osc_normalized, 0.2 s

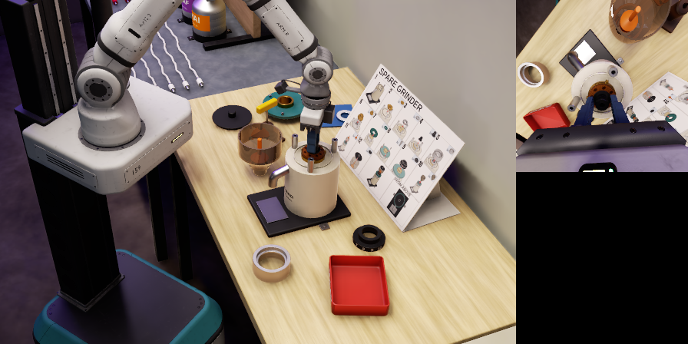R 485 262 206, 1 0 -100, -32 95 0, 31. Base. Camera 1201 -1017 1343, -43 63 -64, 82 57 0

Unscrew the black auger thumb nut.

[-0.001, -0.002, -0.002, -0.001, 0.002, -0.326, 0.45, 0.000, 0.000, 0.000]
